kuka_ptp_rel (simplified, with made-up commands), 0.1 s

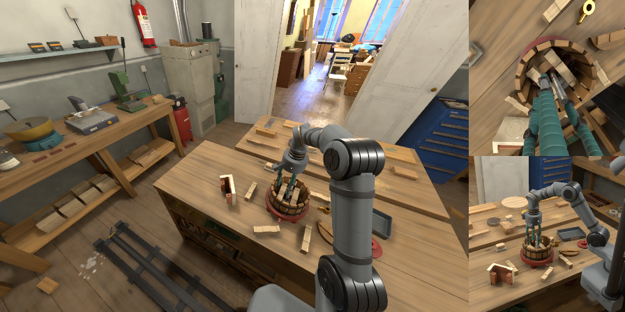R joints -5 -26 31 88 -20 71 11, 558 221 148, 0 0 -100, 1 -100 0, 56. Torso joints 769. Base. Camera 14 210 761, 66 36 -66, 48 -88 0

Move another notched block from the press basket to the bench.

PTP_REL {A1 0.09, A2 -0.23, A3 1.10, A4 1.02, A5 0.81, A6 -2.57, A7 0.95}
